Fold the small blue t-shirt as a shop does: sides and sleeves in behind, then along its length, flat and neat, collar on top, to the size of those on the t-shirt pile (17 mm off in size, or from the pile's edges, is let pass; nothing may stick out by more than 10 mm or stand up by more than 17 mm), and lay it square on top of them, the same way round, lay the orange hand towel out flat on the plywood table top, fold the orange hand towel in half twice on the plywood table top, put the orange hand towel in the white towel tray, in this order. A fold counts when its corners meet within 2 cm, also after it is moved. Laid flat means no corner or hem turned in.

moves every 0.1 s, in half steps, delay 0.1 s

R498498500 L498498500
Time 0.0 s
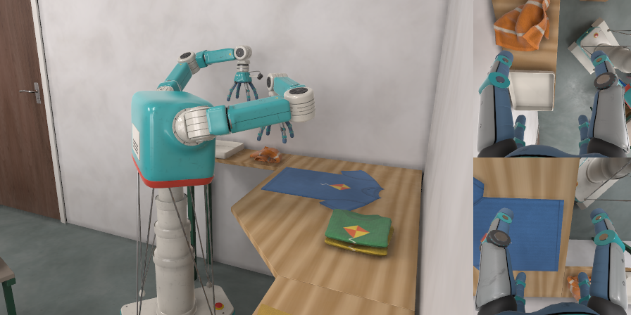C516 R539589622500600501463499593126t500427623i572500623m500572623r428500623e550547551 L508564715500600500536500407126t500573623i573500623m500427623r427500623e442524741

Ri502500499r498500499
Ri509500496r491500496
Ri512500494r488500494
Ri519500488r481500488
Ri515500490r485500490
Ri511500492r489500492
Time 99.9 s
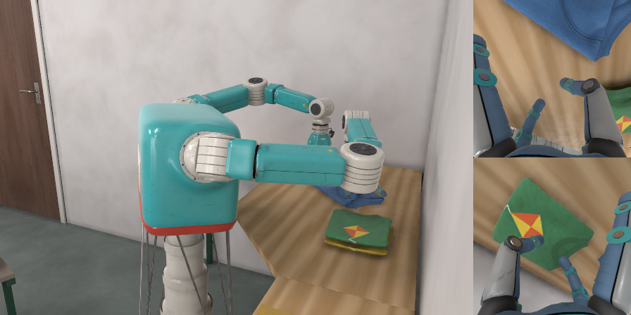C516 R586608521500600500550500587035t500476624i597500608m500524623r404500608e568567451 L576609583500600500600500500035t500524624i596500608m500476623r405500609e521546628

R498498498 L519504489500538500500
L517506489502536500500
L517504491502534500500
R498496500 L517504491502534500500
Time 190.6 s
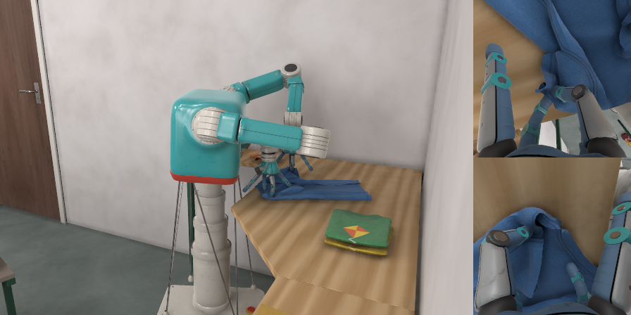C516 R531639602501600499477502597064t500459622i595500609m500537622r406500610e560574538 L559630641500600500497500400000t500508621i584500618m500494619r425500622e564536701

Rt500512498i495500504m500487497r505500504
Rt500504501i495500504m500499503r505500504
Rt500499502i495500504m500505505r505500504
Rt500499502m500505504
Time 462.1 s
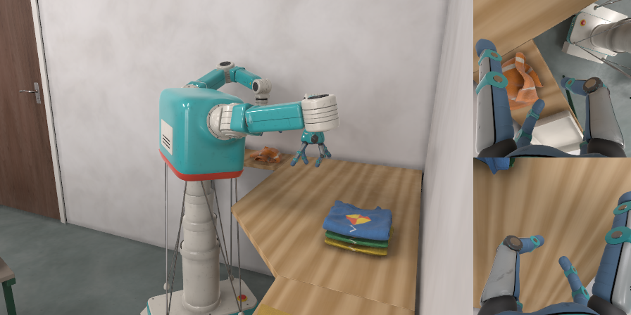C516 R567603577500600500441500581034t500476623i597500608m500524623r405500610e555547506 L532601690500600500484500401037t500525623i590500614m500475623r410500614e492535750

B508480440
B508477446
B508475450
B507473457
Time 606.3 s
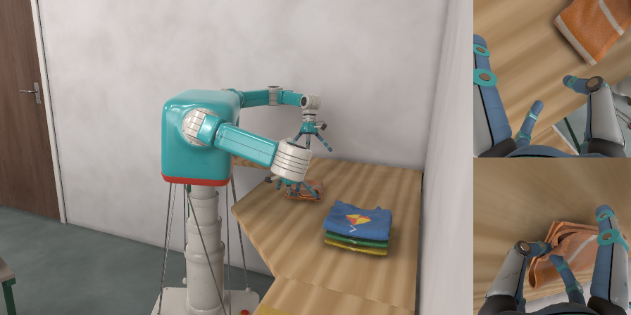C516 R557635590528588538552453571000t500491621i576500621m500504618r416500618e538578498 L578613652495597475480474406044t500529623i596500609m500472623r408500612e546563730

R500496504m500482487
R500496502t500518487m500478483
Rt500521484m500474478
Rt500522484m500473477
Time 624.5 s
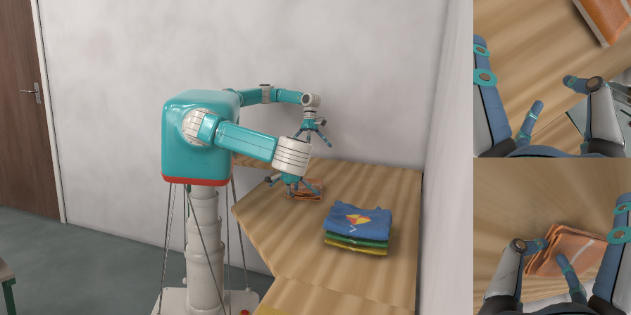C516 R555634590523588541543453577022t500482624i596500609m500518623r406500611e538574497 L582613671493595470480470407044t500529623i596500609m500472623r408500612e536562741

R494498494m500502500r498500498
R492498492
R493496490500498500500
R493496488500496500500r498500498
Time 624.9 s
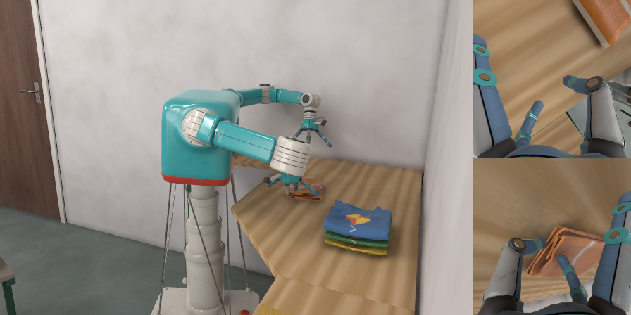C516 R554634588523588541543453577026t500480624i597500608m500520623r408500612e537573496 L582613671493595470480470407044t500529623i596500609m500472623r408500612e536562741

R495496486498496500500r498500498
R499494484498496502500t500498500m500502500r496500496
R505484482496492502500
R509472480494488504500t500497500m500503500e497458490
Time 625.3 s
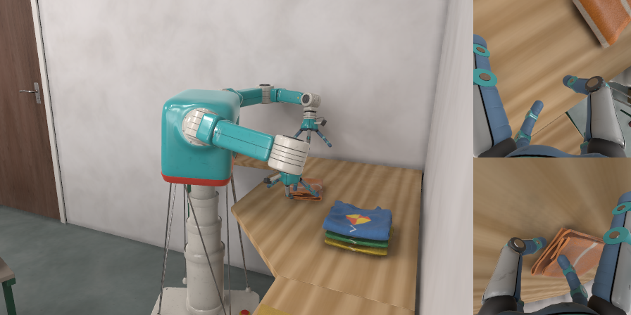C516 R553633585521589540541455579028t500479624i596500608m500521623r408500613e535572493 L582613671493595470480470407044t500529623i596500609m500472623r408500612e536562741

R509462482494482504500e498450496
R511456487494478504500t500497500m500503500
R514460493492478502500
R520466501492476500500t500497500m500503500
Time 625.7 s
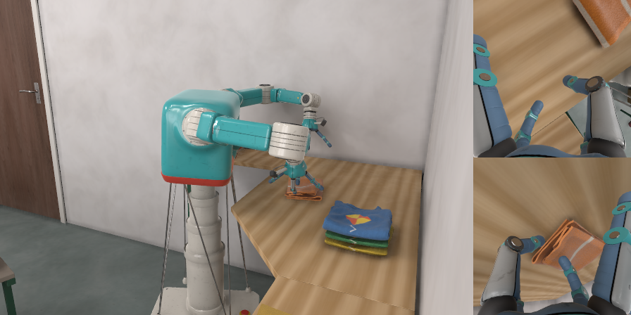C516 R556625581513592538528460587035t500476624i596500608m500524623r408500612e534560492 L582613671493595470480470407044t500529623i596500609m500472623r408500612e536562741

R528472508492474500500
R533476510492474500500m500502500
R529482510494478498500
R524488509496484498500
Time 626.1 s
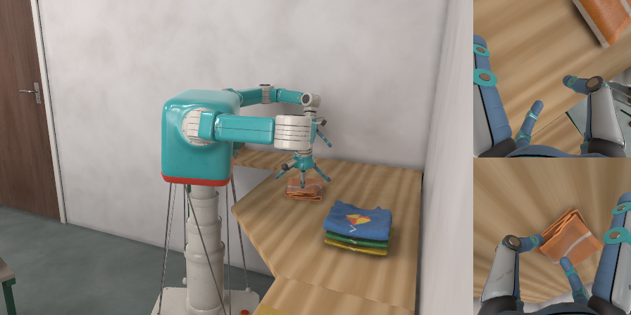C516 R563620583507594535512465593039t500474624i596500608m500526623r408500612e538557497 L582613671493595470480470407044t500529623i596500609m500472623r408500612e536562741

R512494505
hold
hold
R502504498502500498500t500498500m500502500
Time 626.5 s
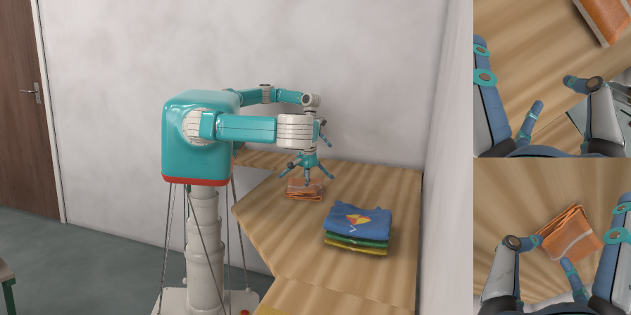C516 R564620584506594534508466594039t500474624i596500608m500526624r408500612e539557498 L582613671494595470480470407044t500529623i596500609m500472623r408500612e536562741

R506512496506500498500t500497500m500503500
R508520492510500499500t500496500m500504500
R513524491514500497500
R515528491516500497500t500496500m500504500
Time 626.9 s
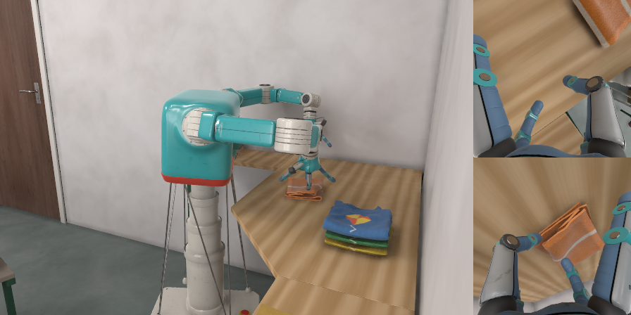C516 R567624583507591541508459591046t500470624i596500608m500530624r408500612e537561495 L582613671494595470480470407044t500529623i596500609m500472623r408500612e536562741

R513528491514500497500
R510522493510500497500t500496500m500504500
R508514494508500498500
hold
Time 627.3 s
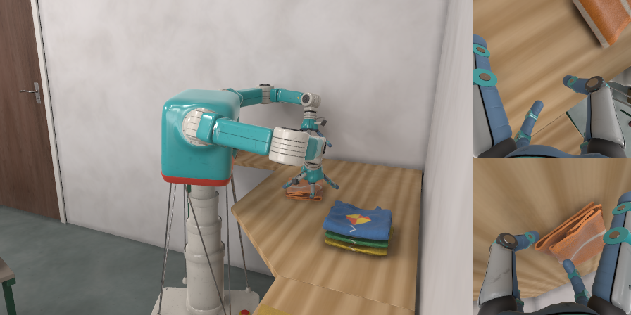C516 R569629581509587548507452587053t500467624i596500608m500533624r408500612e535566492 L582613671493595470480470407044t500529623i596500609m500472623r408500612e536562741

R500500500
hold
hold
R498498502502502502500 L483498485500506500500t500499500m500501500r496500496
R498498506504504504500 L466500470500514498500t500496500m500504500
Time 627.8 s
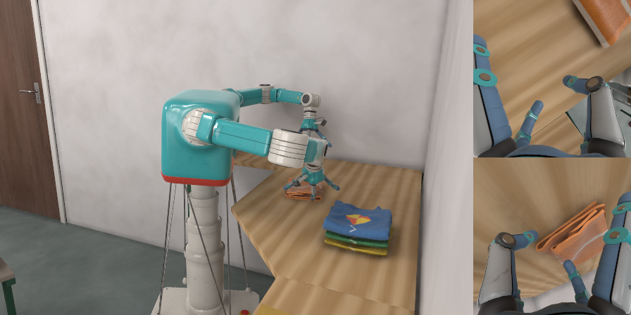C516 R570630581508587549508450586056t500466624i596500608m500534624r408500612e534567492 L580613670493595470479470407044t500529623i596500609m500472623r408500612e537562741

R498498508506506506500 L447502451500522498500t500494498i499500501m500508497r496500497
R497498510507508510500 L435502440500528498500t500497500i501500500m500503500r496500496
R497498510507508510500 L433504438500530496500t500497499m500504499
R497498510508506508500t500501500m500499500e502502502 L437508440502528496500t500491497i496500503m500513495r501500500
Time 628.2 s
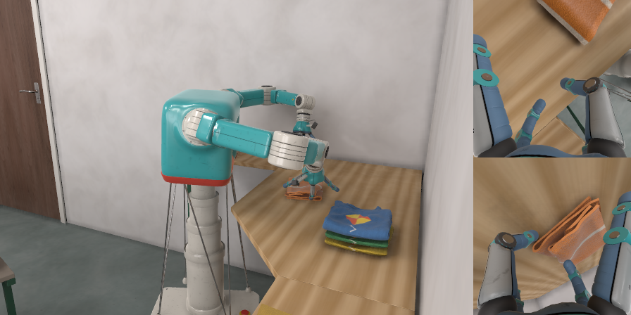C516 R570630583506585553514447584056t500466624i596500608m500534624r408500612e534568492 L570614660490595472463470412035t500525622i597500608m500477622r406500610e539563739

R497498512506506508500 L441510443502526498500t500496501i499500500m500503501r498500499
R499498512506506508500 L445510445500526500500m500501502
R499500510504504506500 L455512451500524500500t500500502m500499503
R497500510504504504500 L460512456500522498500t500496500m500503501
